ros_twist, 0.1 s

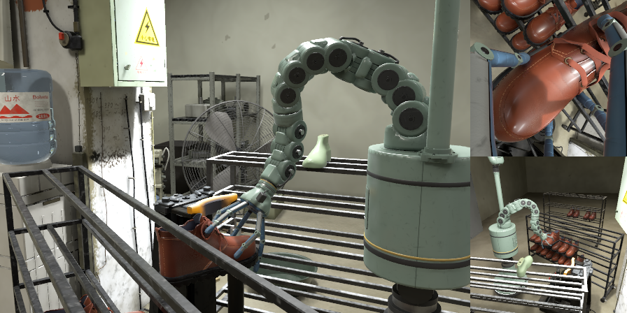R 495 223 720, 36 57 -73, 85 -53 0, 101, tips 0 -56 191, 108 -35 187, 31 43 191, -36 49 191, -106 -34 188. Camera 2 1243 1165, 41 -90 -16, -91 -41 -1

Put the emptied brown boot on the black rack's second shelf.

twist: {linear: {x: 0.073, y: 0.106, z: 0.000}, angular: {x: 0.00, y: 0.00, z: 0.00}}
gripper: {position: 0.086}
thumb: {thumb_x: 0.000, thumb_y: 0.000, thumb_z: 0.000}
index: {index_x: 0.000, index_y: 0.000, index_z: 0.000}
middle: {middle_x: 0.000, middle_y: 0.000, middle_z: 0.000}
ring: {ring_x: 0.000, ring_y: 0.000, ring_z: 0.000}
little: {little_x: 0.000, little_y: 0.000, little_z: 0.000}
